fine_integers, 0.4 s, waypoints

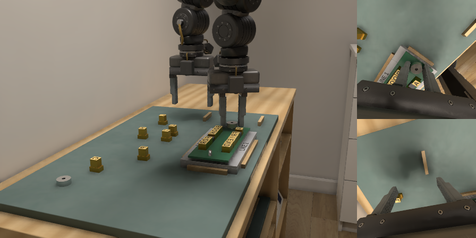R 555 -157 75, 0 0 -100, -100 -7 0, 90. L 411 -60 58, 1 0 -100, -89 -46 -1, 30. Base. Camera 165 732 307, 42 -86 -28, -90 -43 -3
55465,-15737,7525,22987,-21396,77,9040,41121,-6007,5798,-26828,16255,-82,3028,0,0,0

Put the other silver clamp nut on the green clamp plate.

55435,-15681,7564,23075,-21338,60,9040,42299,-3950,8165,-26863,16208,35,3028,1,0,-9
